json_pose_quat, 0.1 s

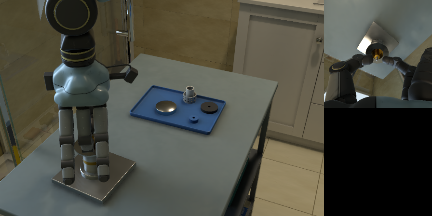R 753 267 955, 0 0 -100, -62 78 0, 23, tips 0 -24 158, 30 123 159, 0 22 160, -30 123 159. Camera 289 726 1462, 44 -70 -57, -85 -53 0
{"arm": {"position": [0.753, 0.267, 0.955], "rotation": [0.000, -0.329, 0.944, 0.000], "gripper": 0.023, "thumb": [0.000, -0.024, 0.158], "index": [0.030, 0.123, 0.159], "middle": [0.000, 0.022, 0.160], "ring": [-0.030, 0.123, 0.159]}}

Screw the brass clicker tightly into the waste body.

{"arm": {"position": [0.751, 0.266, 0.954], "rotation": [0.000, -0.516, 0.857, 0.000], "index": [0.030, 0.125, 0.158], "middle": [0.000, 0.022, 0.161], "ring": [-0.030, 0.125, 0.157]}}
